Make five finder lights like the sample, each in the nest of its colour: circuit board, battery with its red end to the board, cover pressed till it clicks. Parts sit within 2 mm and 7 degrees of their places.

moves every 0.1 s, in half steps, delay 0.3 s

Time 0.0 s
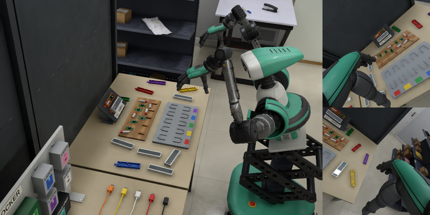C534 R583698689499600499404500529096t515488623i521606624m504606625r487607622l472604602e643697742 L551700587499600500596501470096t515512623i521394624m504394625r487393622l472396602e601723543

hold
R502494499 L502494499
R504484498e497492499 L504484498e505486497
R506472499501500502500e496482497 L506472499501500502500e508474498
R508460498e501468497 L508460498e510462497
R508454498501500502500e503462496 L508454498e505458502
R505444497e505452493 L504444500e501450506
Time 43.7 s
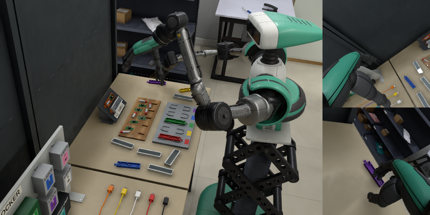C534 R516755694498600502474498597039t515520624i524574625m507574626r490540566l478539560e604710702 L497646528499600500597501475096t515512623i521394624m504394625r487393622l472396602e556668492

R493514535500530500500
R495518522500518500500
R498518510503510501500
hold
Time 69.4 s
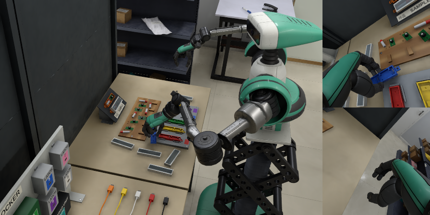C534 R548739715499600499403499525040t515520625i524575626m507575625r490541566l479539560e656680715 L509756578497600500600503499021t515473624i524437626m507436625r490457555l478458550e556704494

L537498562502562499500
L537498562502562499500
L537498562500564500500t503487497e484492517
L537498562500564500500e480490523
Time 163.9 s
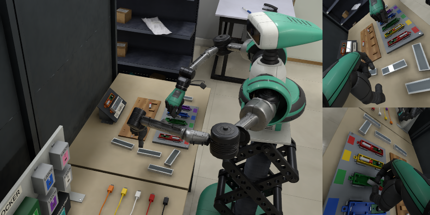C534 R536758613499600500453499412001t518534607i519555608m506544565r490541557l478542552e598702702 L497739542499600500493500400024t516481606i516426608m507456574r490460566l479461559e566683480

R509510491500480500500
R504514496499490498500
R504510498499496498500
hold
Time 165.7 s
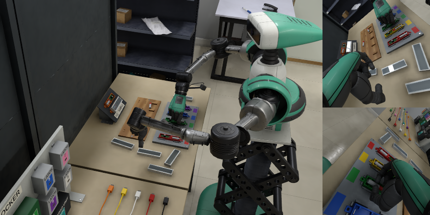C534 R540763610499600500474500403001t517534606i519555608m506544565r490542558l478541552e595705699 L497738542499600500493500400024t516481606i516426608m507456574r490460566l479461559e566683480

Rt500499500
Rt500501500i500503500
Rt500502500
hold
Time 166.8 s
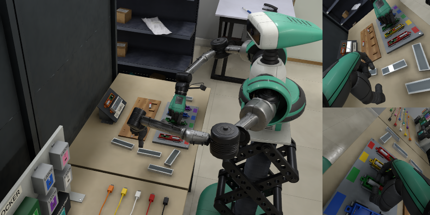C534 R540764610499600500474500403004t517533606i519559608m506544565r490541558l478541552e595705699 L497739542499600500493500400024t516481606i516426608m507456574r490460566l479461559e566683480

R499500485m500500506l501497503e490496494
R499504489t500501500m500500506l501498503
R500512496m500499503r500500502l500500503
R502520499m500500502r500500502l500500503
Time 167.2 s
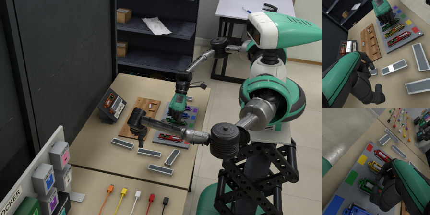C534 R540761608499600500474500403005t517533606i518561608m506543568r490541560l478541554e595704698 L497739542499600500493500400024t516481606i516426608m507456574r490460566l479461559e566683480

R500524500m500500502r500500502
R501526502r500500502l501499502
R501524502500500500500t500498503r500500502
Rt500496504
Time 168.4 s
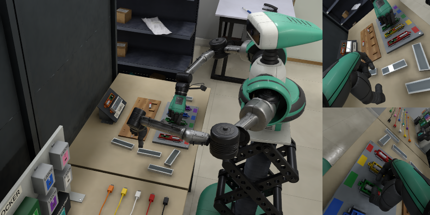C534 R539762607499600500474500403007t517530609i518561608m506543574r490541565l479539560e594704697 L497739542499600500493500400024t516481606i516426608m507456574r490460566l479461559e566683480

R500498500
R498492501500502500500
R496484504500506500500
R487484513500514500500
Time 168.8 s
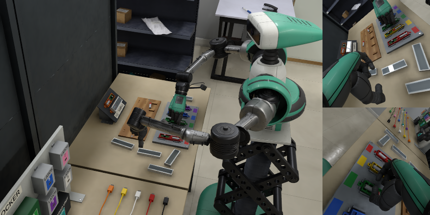C534 R540762607499600500474500403005t517533607i518561608m506543574r490541566l479539560e594704698 L497739542499600500493500400024t516481606i516426608m507456574r490460566l479461559e566683480

R477490525500524500500t500497500i500502500
R466496535500536500500
R459498543500544500500t500498500e514488515
R452500551500550500500e514488515
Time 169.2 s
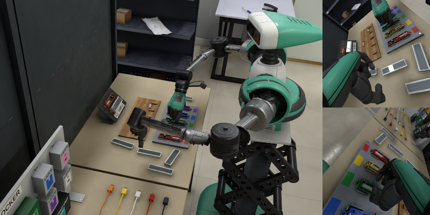C534 R538759609499600500468500405005t517533606i518561608m506543574r490541566l479539560e594703698 L497739542499600500493500400024t516481606i516426608m507456574r490460566l479461559e566683480

R449500554500554500500
R448502557500556500500
R447500555500556500500
R447500555500556500500
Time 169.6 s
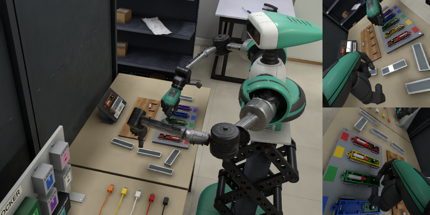C534 R529759618500600500440500420008t517531606i518563608m506543574r490541566l479539560e597701701 L497739542499600500493500400024t516481606i516426608m507456574r490460566l479461559e566683480

R447502555500558500500
R447502555501558502500
R449502554501556502500
R453502550500550500500e486500489
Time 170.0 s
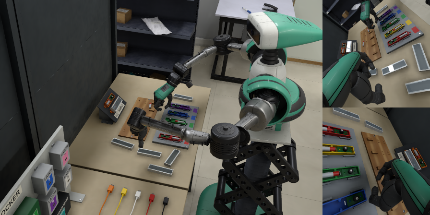C534 R517759631500600499411500454008t517531606i518563608m506543574r490541566l479539560e599702702 L497738542499600500493500400024t516481606i516426608m507456574r490460566l479461559e566683480

R459504543500544500500
R466504535501538502500
R473510527503530501500
R484512517502518499500
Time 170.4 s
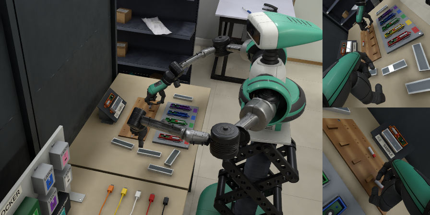C534 R508759641500600499401500485008t517531606i518563608m506543574r490541566l479539560e597703701 L497738542499600500493500400024t516481606i516426608m507456574r490460566l479461559e566683480

R492512511500508500500
R499508503
R500502500
hold
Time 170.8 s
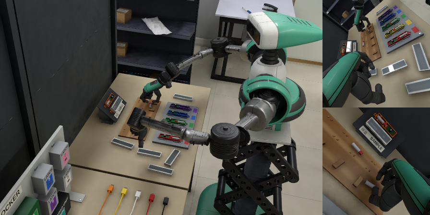C534 R503762646500600499400500504008t517531606i518563608m506543574r490541566l479539560e595704699 L497739542499600500493500400024t516481606i516426608m507456574r490460566l479461559e566683480

hold
R500504500
R498508501503500501500
R498512501
R500514500
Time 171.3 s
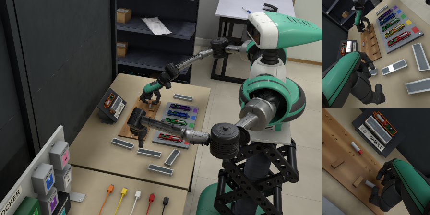C534 R503762646499600499400499504008t517531606i518563608m506543574r490541566l479539560e595704698 L497739542499600500493500400024t516481606i516426608m507456574r490460566l479461559e566683480

R502514499
R502510499
R500504500
hold
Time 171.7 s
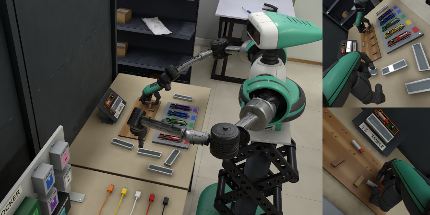C534 R503765646499600500400499504008t517531606i518563608m506543574r490541566l479539560e595705698 L497739542499600500493500400024t516481606i516426608m507456574r490460566l479461559e566683480

hold
R500500500t500503500i500497500
Rt500505500i500495500
hold
Ri500495500
Ri501495500
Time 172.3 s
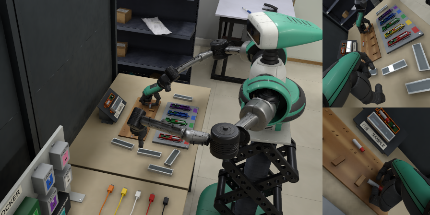C534 R503766646499600500400499504007t517531606i518563608m506543574r490541566l479539560e595706698 L497739542499600500493500400024t516481606i516426608m507456574r490460566l479461559e566683480

Rt500501500i501495500
Rt500498499i500499499
Rt500501498i500498498m500500499r500500499l500500499
Rt500503498i500497498m500500497r500500497l500500497
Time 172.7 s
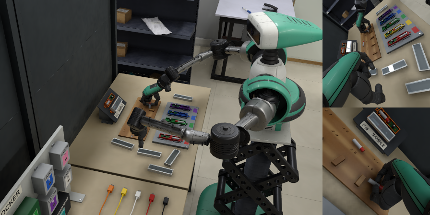C534 R503766646499600500400499504000t517535607i518557608m506543574r490541566l479539560e595706697 L497739542499600500493500400024t516481606i516426608m507456574r490460566l479461559e566683480

Rl501500497
Ri501496498m500500497r500500497
Rt501504499m500500497r500500497l501501497
Ri501495498m500500497
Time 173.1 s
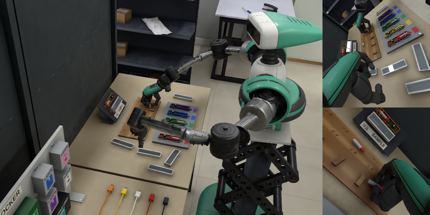C534 R503766646499600500400499504000t517534606i519556608m506543573r490541565l479539558e595706697 L497739542499600500493500400024t516481606i516426608m507456574r490460566l479461559e566683480

R500498500m500500497r500500497
R500488500m500500497r500500497l500501498
R502476499
R510466497500492500500m500501498r500501498
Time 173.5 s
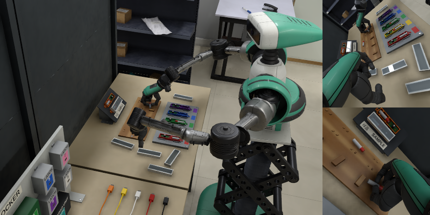C534 R503766646499600500400499504000t517534607i519555608m507543569r490541561l479540555e595706697 L497739542499600500493500400024t516481606i516426608m507456574r490460566l479461559e566683480

R522462491500480500500
R536468482500466500500
R548480476499456498500e527478527
R556492472499448498500
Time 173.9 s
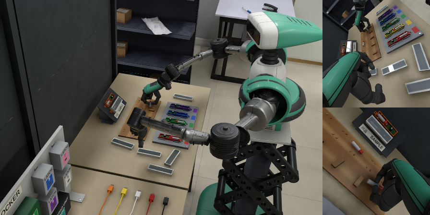C534 R503762646499600500400499502000t518534607i519555608m507544566r490541558l479541553e595704699 L497739542499600500493500400024t516481606i516426608m507456574r490460566l479461559e566683480

R559496471497444499500
R561498470498444501500
R562500472500444500500
R560500473499444498500
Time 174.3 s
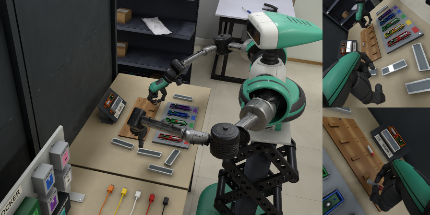C534 R512758641499600501403499474001t518534607i519555608m507544565r490541558l479541553e600701704 L497739542499600500493500400024t516481606i516426608m507456574r490460566l479461559e566683480

R559500471499442498500
R559498471497442499500
R560500473499444498500
R556500474500448500500
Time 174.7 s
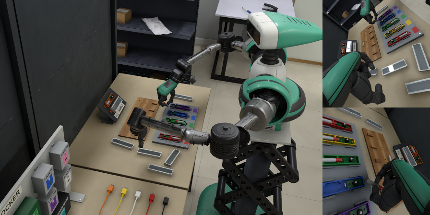C534 R524758635499600500421499439001t518534607i519555608m507544565r490541558l479541553e606699707 L497738542499600500493500400024t516481606i516426608m507456574r490460566l479461559e566683480

R548504476500454500500e500498500
R539508480499464498500
R530510485499472498500
R520514490499482498500
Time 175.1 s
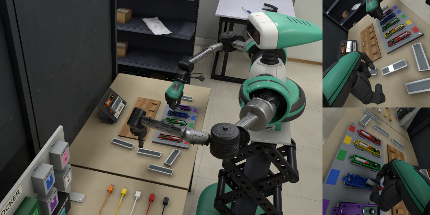C534 R536758629498600500451499413001t518534607i519555608m507544565r490541558l479541553e608699708 L497739542499600500493500400024t516481606i516426608m507456574r490460566l479461559e566683480

R509514496500490500500
R504510498
Rt500505497i500497498m500500499r499501499l500501499
hold
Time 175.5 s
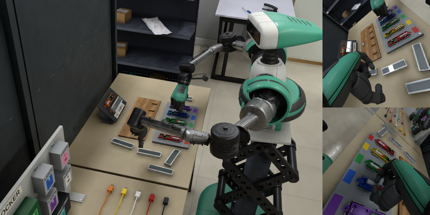C534 R543760626499600499471499404001t518534607i519555608m507544565r490541558l479541553e607700708 L497739542499600500493500400024t516481606i516426608m507456574r490460566l479461559e566683480

hold
R500500500500498500500
R499504498
R499508498500498500500
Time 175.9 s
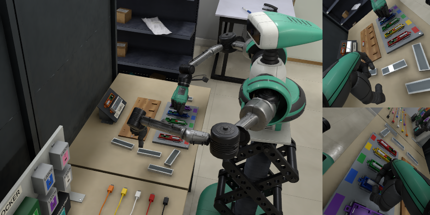C534 R543761626499600499471499404000t518534607i519555608m507544565r490542557l478542552e607700708 L497739542499600500493500400024t516481606i516426608m507456574r490460566l479461559e566683480

R500512500
R501510502
R500510500t500503498
Rt500501499i500499499
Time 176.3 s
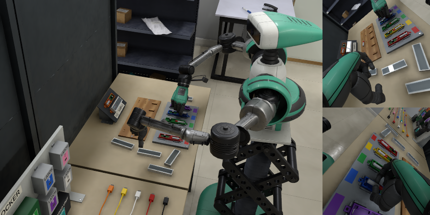C534 R543762625499600499473499404000t517535606i519556608m507544564r490542557l478542552e607701707 L497739542499600500493500400024t516481606i516426608m507456574r490460566l479461559e566683480

Rt500499500i500501500
Ri500502500
Rt500497500i500502500
Ri499503501
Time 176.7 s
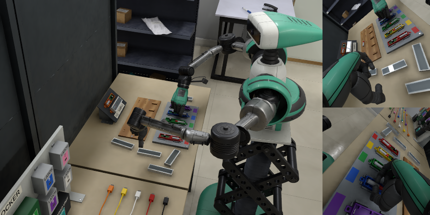C534 R543764626499600499473499404001t517534606i519556608m507544564r490542557l478542552e607701707 L497738542499600500493500400024t516481606i516426608m507456574r490460566l479461559e566683480

Ri499503501
Rt500501500i499503501
Ri499503501
hold
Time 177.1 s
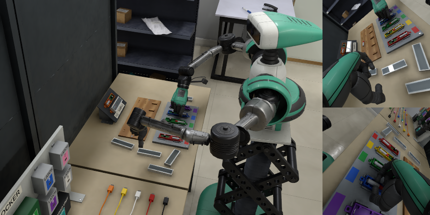C534 R543764626499600499473499404004t517532606i519557607m507544564r490542557l478542552e607702707 L497739542499600500493500400024t516481606i516426608m507456574r490460566l479461559e566683480

hold
R500490500i499502501
R502480499
R499482494i500502500m500500502r500499502l500499501
R498492487i500500499m500499505r500499504
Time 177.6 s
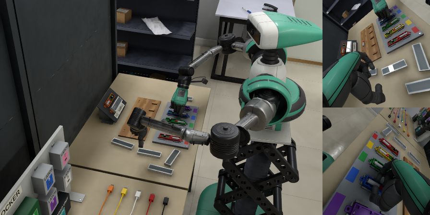C534 R543764626499600499473499404004t517533606i518559608m507544564r490542557l478542552e607702707 L497739542499600500493500400024t516481606i516426608m507456574r490460566l479461559e566683480

R497500486m500500506l501497503
R497504490m500500506l501498504
R500512496m500500505r500500502l501498503
R502520499r500500502l500500502
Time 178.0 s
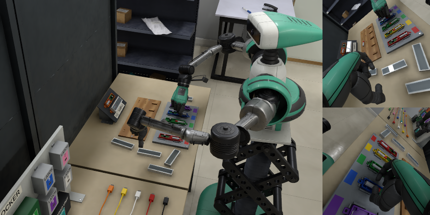C534 R543761624499600499473499404005t517533606i518561608m507544568r490541560l478541553e606701707 L497739542499600500493500400024t516481606i516426608m507456574r490460566l479461559e566683480

R502524499r500500502l500500502
R502526499t500500502r500500502
R502524499r500500502l501500502
R500516500t501498504r500500502
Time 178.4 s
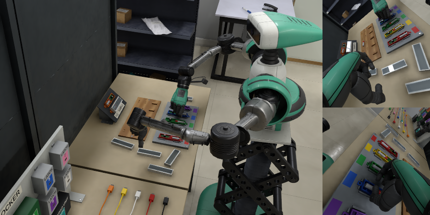C534 R543763623499600499472499404003t517534604i518561608m507543573r490541563l479539557e605702706 L497738542499600500493500400024t516481606i516426608m507456574r490460566l479461559e566683480

R500508500
R500498500t501497505r500499501
R500488500t501496506
R503482501500500500500e500486504
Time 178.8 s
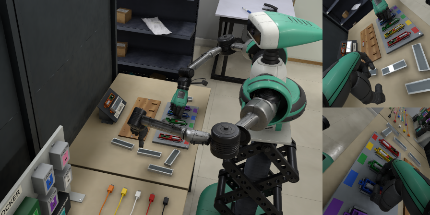C534 R543764623498600500472499404002t517535603i518561608m507543574r490541565l479539559e605703706 L498738542499600500493500400024t516481606i516426608m507456574r490460566l479461559e566683480

R503486501t500497503
Rt500501499l500500501
Rt500502498
Rt500502497
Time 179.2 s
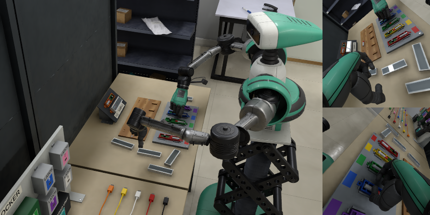C534 R542762623499600500473499404005t518532608i518561608m507543574r490540566l479539559e605701706 L497739542499600500493500400024t516481606i516426608m507456574r490460566l479461559e566683480

R500498500
R497490499500502500500
R494484501500506500500
R480486501500514500500
R467490501500526500500t500497500i500503500
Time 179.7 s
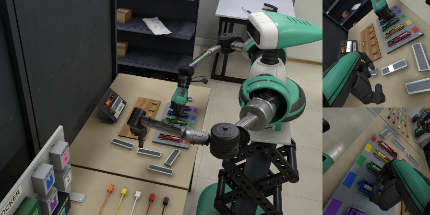C534 R543761623499600500472499404004t518533606i518561608m507543574r490540566l479539560e605701706 L497739542499600500493500400024t516481606i516426608m507456574r490460566l479461559e566683480

R451494500500538500500
R440498501500546500500
R433500500500552500500
R428500500500556500500
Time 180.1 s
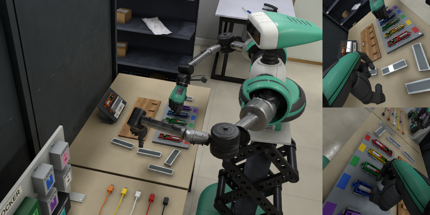C534 R539759623499600500463499407005t518533606i518561608m507544574r490540566l479539560e604700706 L497738542499600500493500400024t516481606i516426608m507456574r490460566l479461559e566683480

R426500499501560502500
R426500499501560502500e461504470
R426502499501560502500
R424502500501558502500
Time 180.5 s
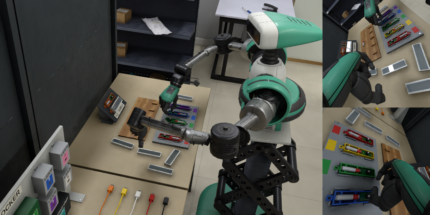C534 R526759623500600500433500426008t518531606i518564608m507544574r490540566l479539560e599701703 L497739542499600500493500400024t516481606i516426608m507456574r490460566l479461559e566683480

R424500500501560502500
R427500501501560502500
R427502501500560500500
R427502501500558500500e452504435
